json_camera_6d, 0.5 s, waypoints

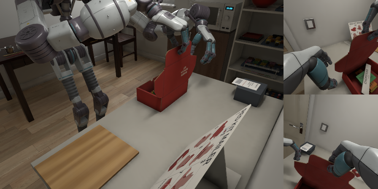R 163 -196 826, 27 78 57, 74 21 -64, 0, tips 22 48 152, 30 65 154, 6 64 154. L 288 -192 1007, -35 90 26, -61 -43 67, 61, tips 21 -18 153, 30 -99 154, 6 -99 154. Base. Camera 565, -2 -84 -54
{"right": {"position": [0.163, -0.196, 0.826], "rotation": [0.622, -0.589, 0.516, 0.735, 0.213, -0.644], "gripper": 0.000, "thumb": [0.022, 0.048, 0.152], "index": [0.030, 0.065, 0.154], "middle": [0.006, 0.064, 0.154]}, "left": {"position": [0.288, -0.192, 1.007], "rotation": [-0.713, -0.077, -0.697, -0.608, -0.428, 0.669], "gripper": 0.061, "thumb": [0.021, -0.018, 0.153], "index": [0.030, -0.099, 0.154], "middle": [0.006, -0.099, 0.154]}, "base": [0.000, 0.000, 0.000]}

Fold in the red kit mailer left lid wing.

{"right": {"position": [0.163, -0.187, 0.832], "rotation": [0.622, -0.590, 0.515, 0.735, 0.212, -0.644], "gripper": 0.000, "thumb": [0.026, 0.079, 0.137], "index": [0.029, 0.045, 0.144], "middle": [0.007, 0.052, 0.147]}, "left": {"position": [0.269, -0.181, 0.997], "rotation": [-0.705, -0.081, -0.705, -0.617, -0.421, 0.665], "gripper": 0.061, "thumb": [0.021, -0.018, 0.153], "index": [0.030, -0.099, 0.154], "middle": [0.006, -0.099, 0.154]}, "base": [0.000, 0.000, 0.000]}
